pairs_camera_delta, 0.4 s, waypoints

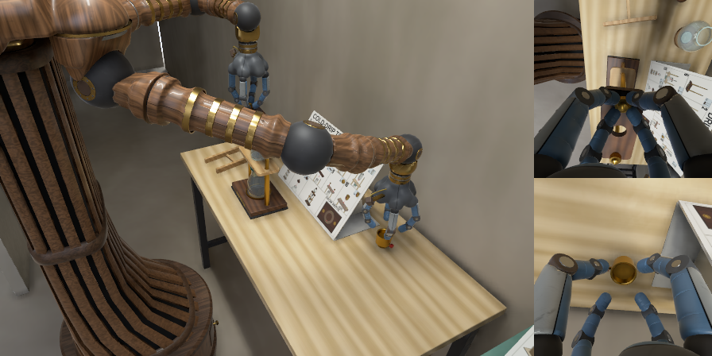R 381 149 1233, 0 81 58, 22 -57 79, 68, tips 0 -44 179, 44 0 179, 0 43 179, -43 0 179. L -61 -256 1339, -1 82 58, 26 -56 79, 20, tips 0 20 178, 20 -1 178, 0 -20 177, -20 1 178. Base. Camera 1642, 0 -82 -58

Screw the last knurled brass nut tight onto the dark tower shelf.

R: position x=+0 y=+0 z=+0 grip=+1 thumb thumb_x=+0 thumb_y=+0 thumb_z=+0 index index_x=+0 index_y=+0 index_z=+0 middle middle_x=+0 middle_y=+0 middle_z=+0 ring ring_x=+0 ring_y=+0 ring_z=+0 | L: position x=+0 y=+1 z=+0 rotation rx=-0.2 ry=+34.8 rz=+24.9 grip=-15 thumb thumb_x=+0 thumb_y=-7 thumb_z=-4 index index_x=-12 index_y=+2 index_z=-7 middle middle_x=+2 middle_y=+10 middle_z=-5 ring ring_x=+13 ring_y=-3 ring_z=-7 | base forward=+0 left=+0 turn_left=+0.0
